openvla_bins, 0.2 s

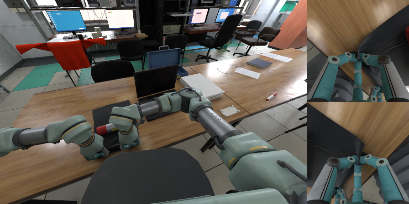R -115 222 544, 0 71 71, 30 67 -67, 2, tips 0 -6 142, 6 6 142, -10 6 140. L -260 257 508, 0 71 70, -31 -67 68, 1, tips 0 9 143, 6 -4 141, -8 -5 141. Base. Head -6 45. Camera 1304, 0 -71 -71

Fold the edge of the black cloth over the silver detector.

127 123 125 128 126 126 30 128 129 129 128 128 128 128 128 128 128 123 125 129 127 127 32 128 127 128 127 129 128 129 128 127 128 128 128 128 128
